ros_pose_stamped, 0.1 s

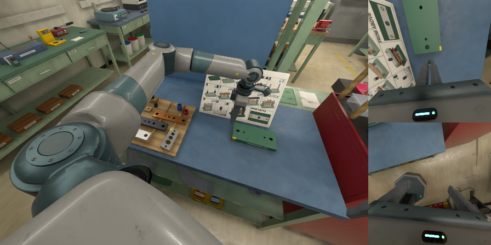R 439 -283 233, 0 0 -100, 0 -100 0, 128. L 651 199 109, -1 0 -100, -92 -38 1, 9. Base. Head 42 48. Camera 114 52 642, 49 45 -75, 67 -74 0
right_pose: {position: {x: 0.4391, y: -0.2831, z: 0.2330}, orientation: {x: 1.000, y: 0.000, z: -0.001, w: 0.000}}
right_gripper: {position: 0.1280}
left_pose: {position: {x: 0.6510, y: 0.1989, z: 0.1091}, orientation: {x: 0.832, y: -0.555, z: -0.005, w: 0.002}}
left_gripper: {position: 0.0085}
base: {forward: 0.0000, left: 0.0000, turn_left: 0.000}
head: {pan: 0.734, tilt: 0.844}

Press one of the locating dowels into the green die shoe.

right_pose: {position: {x: 0.4391, y: -0.2832, z: 0.2327}, orientation: {x: 1.000, y: 0.000, z: -0.001, w: 0.000}}
left_pose: {position: {x: 0.6810, y: 0.1275, z: 0.1071}, orientation: {x: 0.832, y: -0.555, z: 0.000, w: 0.000}}
left_gripper: {position: 0.0000}
base: {forward: 0.0000, left: 0.0001, turn_left: 0.000}
